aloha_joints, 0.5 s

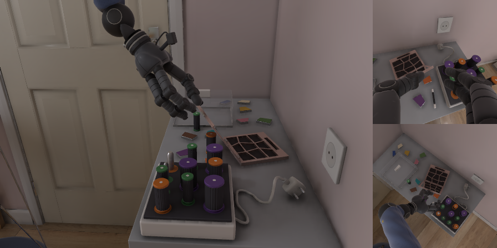R joints 128 13 -132 116 -68 -18 -61, 832 -117 185, 64 -27 -72, -39 -92 0, 46, tips 0 -35 176, 15 33 178, -15 33 178. Torso joints 571. Base. Camera 833 -799 441, -2 91 -41, 100 0 -3
[2.236, 0.234, -2.302, 2.017, -1.187, -0.309, -1.070, 0.30, 0.000, -0.035, 0.176, 0.015, 0.033, 0.178, -0.015, 0.033, 0.178, 0.571, 0.000, 0.000, 0.000]

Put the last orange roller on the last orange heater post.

[2.020, 0.414, -2.247, 2.120, -0.871, -0.826, -1.673, 0.30, 0.000, -0.035, 0.176, 0.015, 0.032, 0.178, -0.015, 0.032, 0.178, 0.571, 0.000, 0.000, 0.000]
